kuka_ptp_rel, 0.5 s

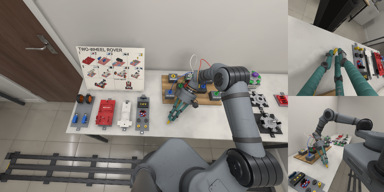R joints 10 -60 70 81 5 88 -97, 262 263 35, -75 -13 -64, -63 -12 77, 20. Torso joints 767. Base. Camera -18 215 781, 31 34 -89, 74 -68 0

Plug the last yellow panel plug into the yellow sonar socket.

PTP_REL {A1 -0.25, A2 0.32, A3 2.44, A4 -0.83, A5 1.07, A6 -1.84, A7 -0.28}
GRIP(0.3)
